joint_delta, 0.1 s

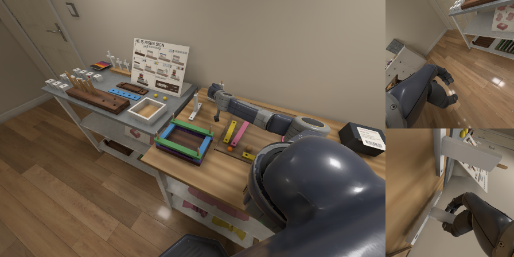R joints 73 73 -95 76 4 -35 2, 610 -584 81, 32 -87 -39, 94 35 -1, 24, tips 15 26 124, 24 65 126, 7 65 125, -10 42 56, -22 41 51. L joints 87 56 -49 118 58 -102 12, 385 410 144, 0 0 -100, -99 -17 0, 32, tips 15 -23 124, 23 -70 125, 7 -70 125, -10 -40 66, -22 -39 59. Torso joints 502. Base. Head -34 46. Camera 99 -46 544, 57 -39 -72, -56 -83 0

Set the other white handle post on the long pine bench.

R500499500498499501500485t503523493i498487496m499490496r500500500l500500500 L500500500500500500500501t500500500i500500500m500500500r500500500l501500499 B500500500
